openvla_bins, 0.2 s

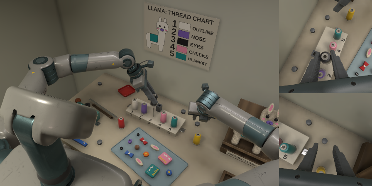R 286 119 1120, 12 34 93, 97 14 -18, 43. L 73 28 1153, 50 67 55, -5 65 -76, 29. Base. Camera 921, -1 -76 -65

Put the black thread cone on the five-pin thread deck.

128 128 128 128 128 128 86 128 128 128 128 128 128 39 128 128 128
